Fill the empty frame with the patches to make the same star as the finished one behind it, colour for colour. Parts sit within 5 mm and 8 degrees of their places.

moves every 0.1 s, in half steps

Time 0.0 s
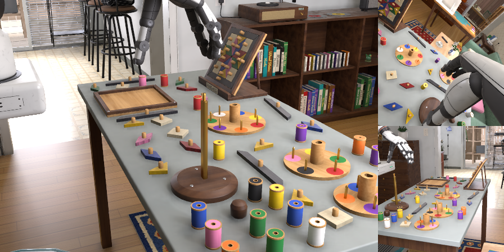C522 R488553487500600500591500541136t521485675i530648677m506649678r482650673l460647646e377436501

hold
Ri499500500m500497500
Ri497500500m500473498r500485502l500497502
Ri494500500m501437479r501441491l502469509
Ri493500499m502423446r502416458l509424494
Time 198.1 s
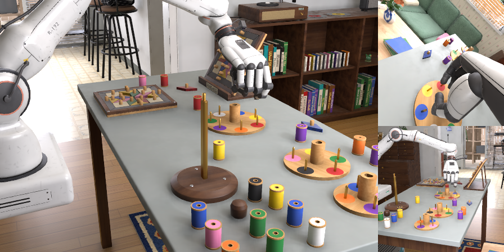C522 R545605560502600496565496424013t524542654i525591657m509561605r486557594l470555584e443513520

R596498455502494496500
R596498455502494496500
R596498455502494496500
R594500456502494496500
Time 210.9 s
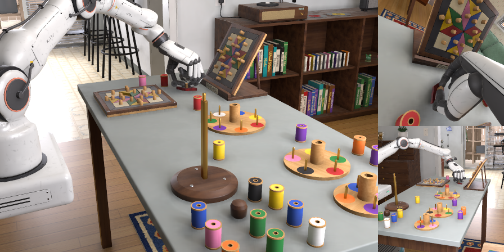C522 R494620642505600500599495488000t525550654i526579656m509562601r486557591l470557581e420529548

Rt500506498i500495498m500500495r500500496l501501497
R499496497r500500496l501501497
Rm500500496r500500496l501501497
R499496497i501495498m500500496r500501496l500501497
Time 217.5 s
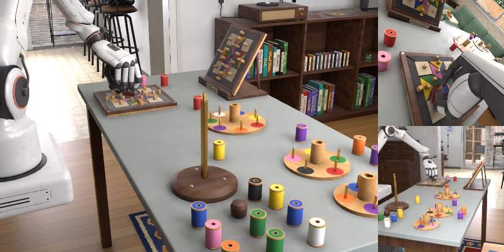C522 R439616617504600498592495462000t525551654i526579656m509564589r485561580l469560572e396504535

R499508497
R499510497500500500500
R501510498
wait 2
Rt501502500i501497499
R501508498t500500501i500499500
Rt500499500i500501500
Rt500498500i500502500
R499506497t500497500i500503500
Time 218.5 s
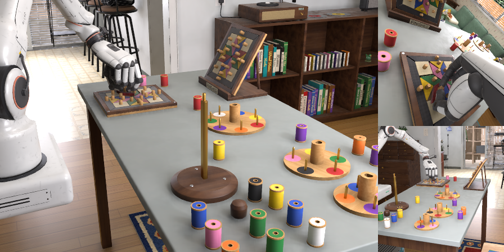C522 R439616617504600498592495462001t524550652i527580655m509564589r485561580l469560572e396504535

R499502497t500496501i499503501
R501488498t500489503i498511501m500498506r500497504l501497503
R500472496t500488504i498513502m500497510r501496505l500498504
R496448490t500493501i499509501m500497511r500497509l501497508
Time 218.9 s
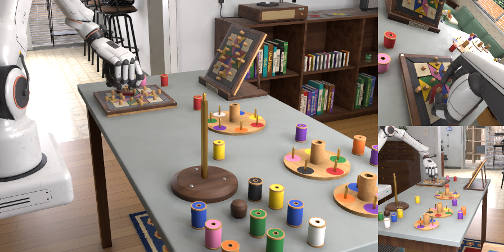C522 R439612617504600498592495462016t524539656i525592656m509562596r486558584l469558576e396504534

R488432482t500501499i500502500m499500509r500500506l500499504
R476424469m499501506r500500504
R465428453t500503500i500498500m500501504r500500503l500500502
R458436440m500500503r500500503
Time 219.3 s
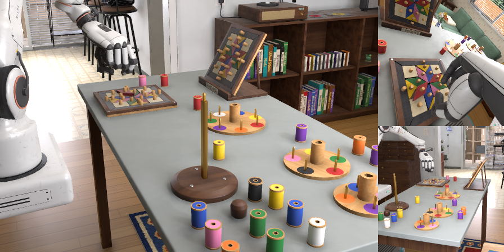C522 R433597609505600498592495462013t524542654i525592656m509562604r486557590l469556580e393496524

R452442433r500500503
R449454429r500500503l501500502
R447466429l501500502
R455482436l501500502
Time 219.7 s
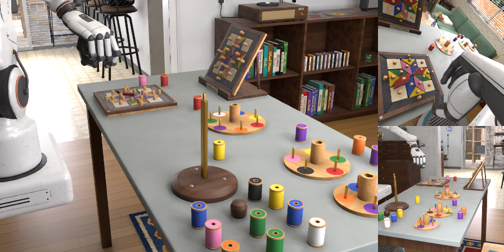C522 R422588595505600499592495462013t524542655i525591657m509562605r486557593l469556583e390487508

R463494448l500499502
R474500463
R482500475l501499501
R493502486
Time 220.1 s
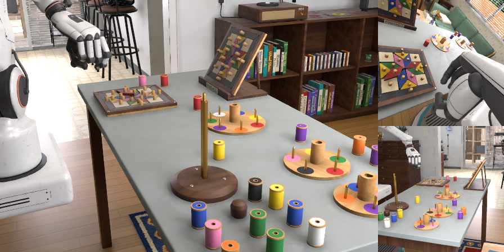C522 R417588588505600498592495462013t524542655i525591657m509562605r486557594l470555584e389485501

R498500495l501500500
hold
R501498498502500501500
hold
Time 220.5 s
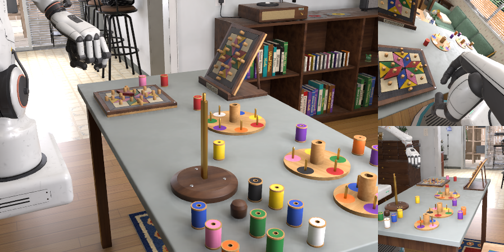C522 R417588588504600499592495462013t524542655i525591657m509562605r486557594l470555584e389485501

R501498498500500500500
R501500498
R502500501
R512500513500504500500
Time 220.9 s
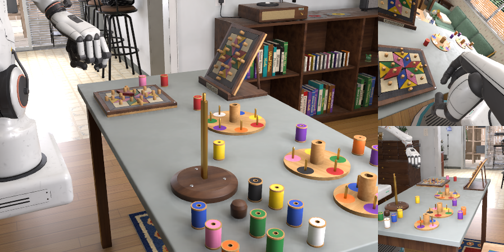C522 R418588588504600498592495462013t524542655i525591657m509562605r486557594l470555584e389485501

R523498529500508500500
R538500550500514500500
R551504566500516500500
R557522573500518500500
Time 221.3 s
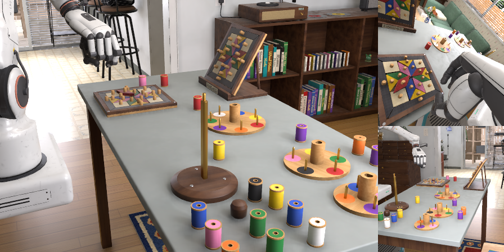C522 R426589600504600497588495452013t524542655i525591657m509562605r486557594l470555584e391490513

R556536570502518501500
R551552566503516499500
R545560559503514499500
R533562546503512499500
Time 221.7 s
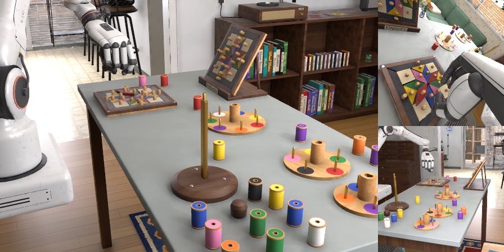C522 R437601614503600496581495442013t524542655i525591657m509562605r486557594l470555584e395502532

R525554530503508499500
R512540513
R503526503
R499512497
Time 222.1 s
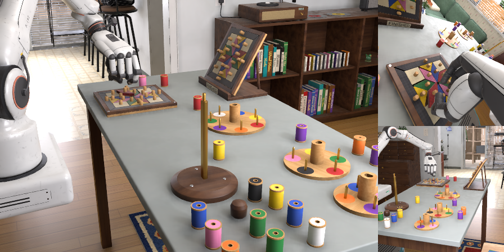C522 R439609617504600496580495440013t524542655i525591657m509562605r486557594l470555584e397508539

hold
hold
hold
R498508499t500502500i500497500
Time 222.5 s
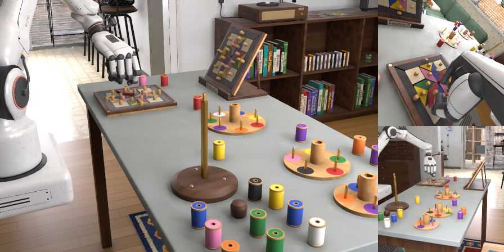C522 R439609617504600497580495440013t524542655i525591657m509562605r486557594l470555584e397508539

R498518499t500505500i500495500
R498524499
R499520497i501495500
R499516497t500502500i501495500
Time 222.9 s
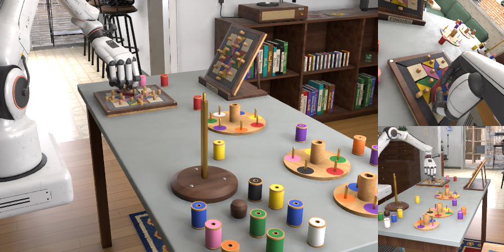C522 R439614617504600497580495440005t524547655i525586657m509562605r486557594l470555584e397510540

R501508498t500502500i501495500
R501502498t500503500i500495500
Rt500503500i500495500
Rt500504500i500494500
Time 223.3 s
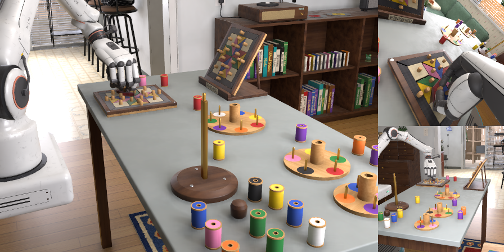C522 R439615617504600497580495440000t524550655i526581658m509562605r486557594l470555584e397510541

Rt500500499i500499499
Rt500502498i500497498m500500499r500500499l500500499
Rt501504497i501496496m500500496r500500496l500500497
Rt501505498i501494497m500499495l501500496
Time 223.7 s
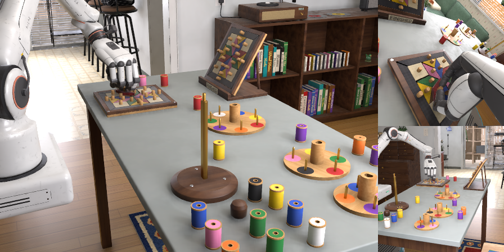C522 R439615617504600497580495440000t524550654i526579656m509562603r486557591l470555582e397510541

Rt501505498m500500495r500500496l501501496
R499496497500502500500t501505498m500500495r500500496l501501496
R499492497500504500500t501506498m500500495r500500496
R500490500503508503500m500500496r500501496l501501497
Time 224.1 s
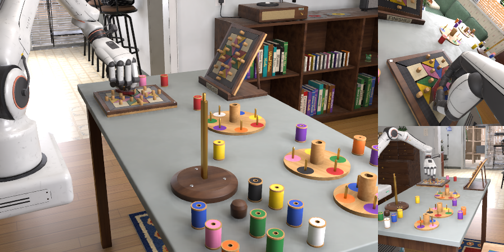C522 R439614617503600497578495438000t524551654i526579656m509561596r486557587l470556578e397510541

R500490500505518509500m500500496r500501496l500501497
R501490498506524511500i501495498m500500496r500501496l500501497
R501492498507528509500
R499496497507528509500m500501497r499501497l500501497
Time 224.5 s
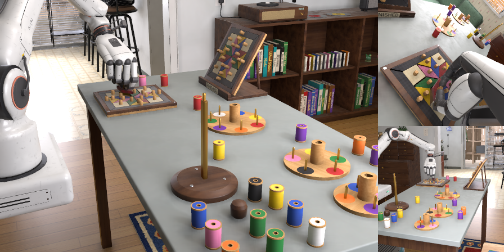C522 R438613618496600502565504424000t525551654i526579657m509561592r486558582l470558575e400511541

R499500497507526509500
R499498497506518507500
Rm500502498r500502498l500501499
hold
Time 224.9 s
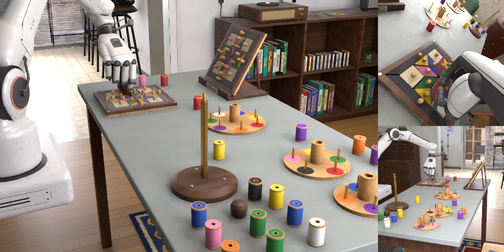C522 R438613618493600506557509418000t525551654i526579657m509564590r486559580l469559572e402512542

hold
R501498498500500500500
R499502497
R498506499500502500500
R498506499
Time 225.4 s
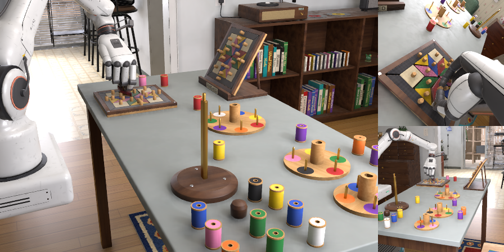C522 R438614618493600505556508418000t525551654i526579657m509564589r486560579l469559572e403513542

R501506498
R502504494
R503502493
R506498491
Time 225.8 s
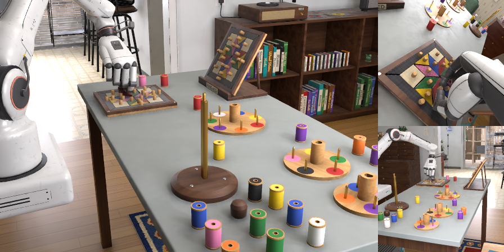C522 R438615617493600505556508418000t525551654i526579657m509564589r486560579l469559572e403513542

R506498491
R502498496498500499500
R498500499495500496500
R497504501492500493500
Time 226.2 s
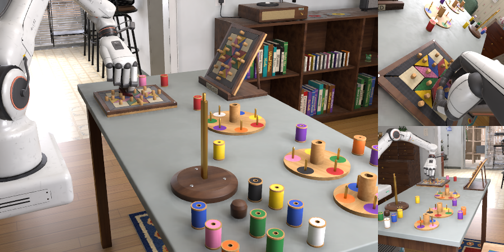C522 R439615617494600504556506418000t525551654i526579657m509564589r486560579l469559572e403513542

R497506501491500490500
R496508500491500490500
R496506500493500491500
R497506501494500493500
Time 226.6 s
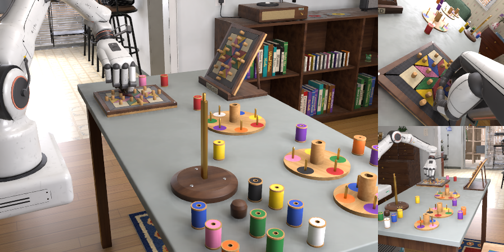C522 R439617617501600497556497417000t525551654i526579657m509564589r486560579l469559572e401518546

R498506499
R499504497498500499500
R501500498
hold
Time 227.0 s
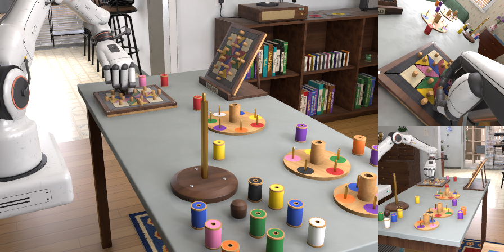C522 R439618617502600495556495418000t525551654i526579657m509564589r486560579l469559572e401520548

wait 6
Rt500503499i500497499
Rt500500499i500499500
Rt500499500i500501500
R499496497t500498500i500502500
Rt500498500i500503500
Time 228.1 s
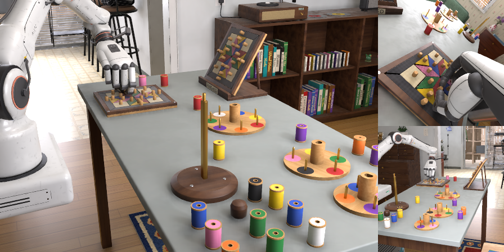C522 R439618617502600496556495418002t524549654i526581657m509564589r486560579l469559572e401520548

R501494498t501497500i500503500
R501482498t500492500i499510499m500498506r500500504l501498504
R499466497t500494500m500497510r500498505l500498504
R493446491502498501500i499506500m500497511r500498510l501497508
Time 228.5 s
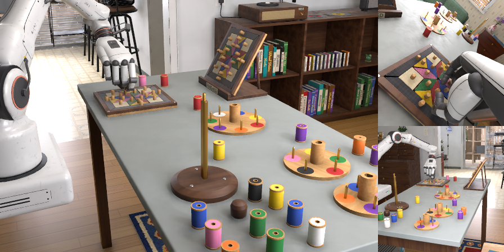C522 R439613617502600496557495418012t524542654i525590656m509562596r486559584l469557576e401518547

R488432482500494500500m500500509l500499505
R476426464500488500500m500501506
R464428451500482500500m500501504r500500503l500500502
R456432439498478499500r500500503l501500502
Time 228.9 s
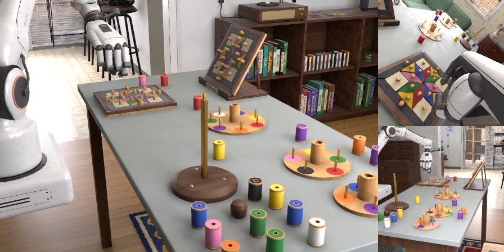C522 R434600611502600497563496423013t524542654i525591657m509562604r486558590l469557580e397506536

R452442433498476499500m500500502l501500502
R449456429498474499500r500499502l501500502
R447466429498474499500l500500502
R453480435498476499500r500499501
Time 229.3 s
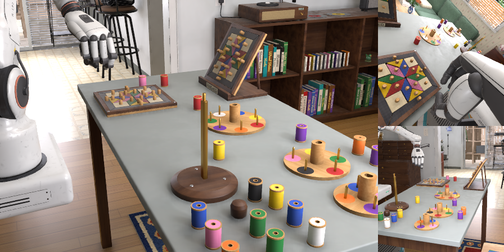C522 R422589595504600498579496438013t524542654i525591657m509562606r486557593l469556583e391491517

R463492448498480499500l500499501
R474500463498486499500l501499501
R484500476498492499500
R493500486
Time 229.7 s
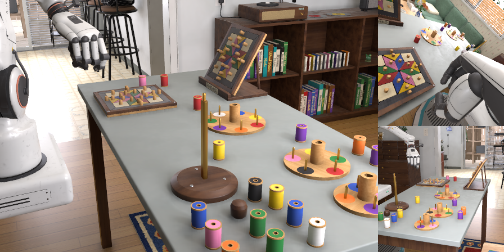C522 R417589588505600498584495446013t524542654i525591657m509562606r486557594l470555584e389487507

R500498496499500502500
R501498498
hold
hold
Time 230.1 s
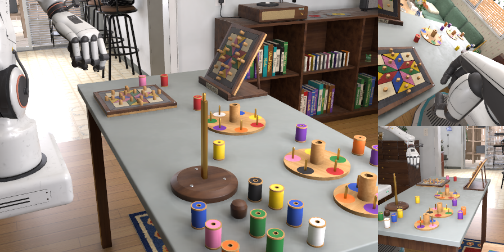C522 R417589587504600498584495446013t524542654i525591657m509562606r486557594l470555584e389487506

hold
hold
hold
hold
